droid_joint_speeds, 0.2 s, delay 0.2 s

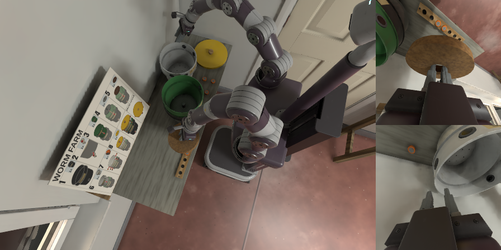R joints 26 52 11 73 46 35 87, 601 -349 236, 42 25 -87, -51 86 0, 30. L joints -2 2 22 133 -57 13 -99, 356 222 305, 25 19 -95, -43 90 6, 15. Torso joints 803. Base. Camera 225 455 1310, 12 -28 -95, -94 -35 -2

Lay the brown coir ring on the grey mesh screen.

[0.00, -0.01, 0.00, 0.01, 0.00, 0.00, 0.00, 0.68, -0.62, 0.25, -0.16, -0.39, 0.70, 0.29, -0.50, 0.68, -0.002, 0.000, 0.000, 0.00]
